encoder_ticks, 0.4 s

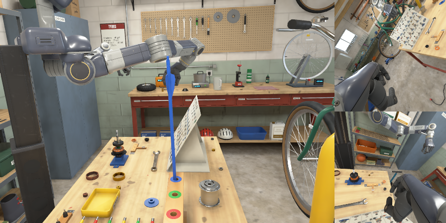R joints 16 101 -104 33 145 -105 -82, 544 -125 1201, -24 -8 -97, -32 95 0, 4, tips 18 33 106, 18 61 108, 7 44 74, -10 40 66, -21 39 60. L joints 62 82 -51 55 98 -91 -74, 561 439 1215, 24 1 -97, -47 88 -10, 12, tips 17 -28 106, 17 -66 108, 7 -44 74, -10 -40 66, -22 -39 59. Torso joints 710. Base. Camera -156 -1100 1393, 55 79 -26, 82 -58 -3
2234,3202,867,2424,3703,852,1115,4,18,33,106,18,61,108,7,44,74,-10,40,66,-21,39,60,2752,2977,1463,2669,3162,1008,1210,12,17,-28,106,17,-66,108,7,-44,74,-10,-40,66,-22,-39,59,710,0,0,2048

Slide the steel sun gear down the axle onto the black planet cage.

2227,3198,865,2408,3701,845,1109,5,18,33,106,18,61,108,7,44,74,-10,40,66,-21,39,60,2746,2979,1461,2662,3160,1010,1209,13,17,-27,107,17,-66,108,7,-44,73,-10,-40,66,-21,-39,59,710,9,2,2015
